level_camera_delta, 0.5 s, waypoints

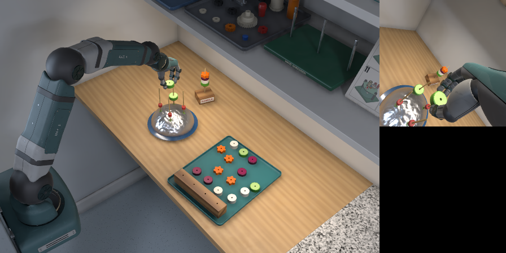R -83 1082 1347, 2 100 2, 57 -2 82, 29, tips 15 25 124, 21 68 125, 4 68 125. Camera 1316, 0 70 72, 100 1 0

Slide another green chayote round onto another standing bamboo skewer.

R458499530500491500484t500504499i500498499m500498500
